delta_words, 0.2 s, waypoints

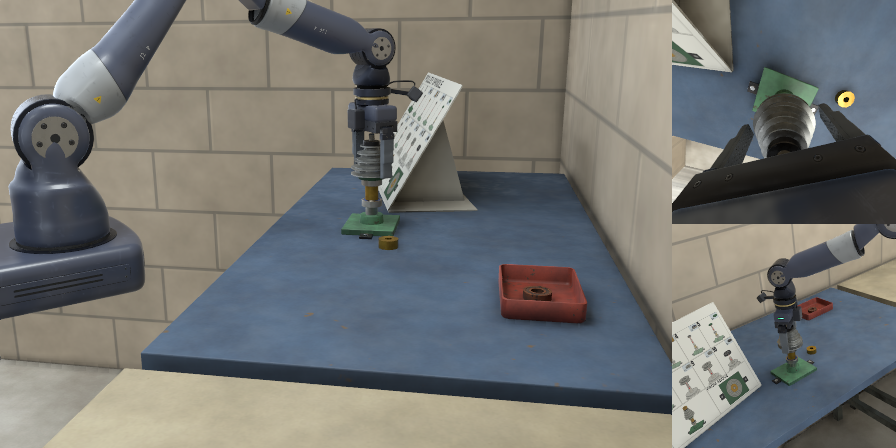R 67 262 1350, 1 100 0, 44 0 -90, 96. Base. Camera 382, 0 27 96, 100 1 0

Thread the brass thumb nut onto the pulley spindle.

R up 22 tipaway 0 B500500500
